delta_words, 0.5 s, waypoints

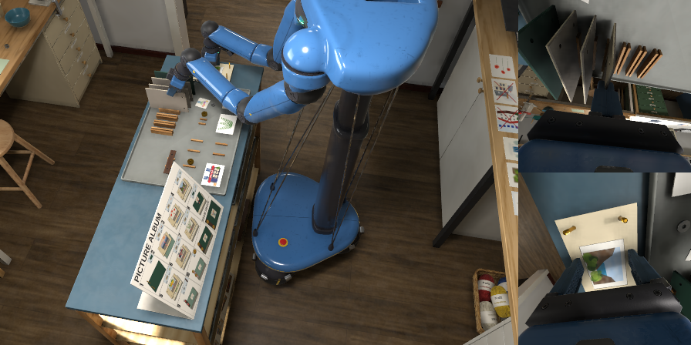R -192 1481 1497, 0 100 0, -16 0 -99, 81. L -345 1376 1268, -46 88 8, -17 0 -99, 3. Base. Camera 1510, 0 84 54, 100 -1 0

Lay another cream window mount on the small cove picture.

R right 1 up 28 near 11 tipaway 5 ccw 17 tipleft 3 close 19 L right 5 up 61 near 47 tipaway 20 cw 6 close 3 B500500500
